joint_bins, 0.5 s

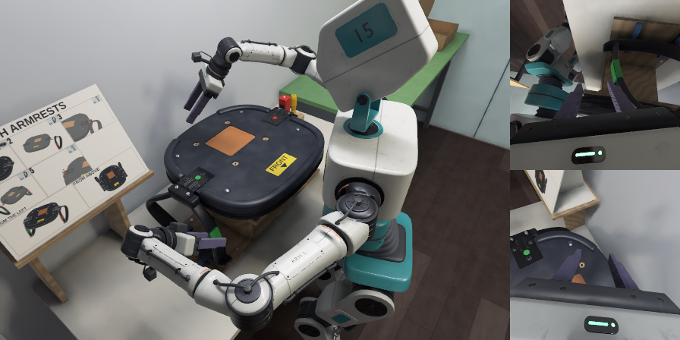R joints 106 30 -80 80 85 -76 19, 641 -96 410, 54 27 -80, 52 -85 7, 67. L joints 86 61 -88 78 136 -97 103, 420 263 242, -36 -66 -66, 93 -22 -28, 60. Torso joints 329. Base. Camera 86 816 1057, 25 -71 -66, -95 -31 -3

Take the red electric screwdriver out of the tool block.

127 185 127 158 119 136 135 141 128 128 128 128 128 128 128 120 128 128 128 128
